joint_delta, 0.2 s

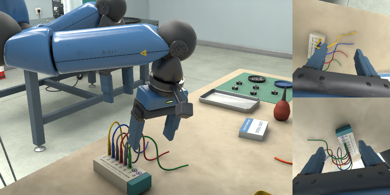R joints -11 34 61 12 -105 -118, 579 -75 144, -21 16 -97, -75 -66 5, 80. L joints -16 8 108 0 -112 -15, 467 109 171, 6 -1 -100, 51 86 2, 66. Torso joints 831. Base. Camera 657 -722 482, -13 93 -36, 99 14 0

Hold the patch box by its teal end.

R509496453505545395500 L433550418504512523500 B500500500
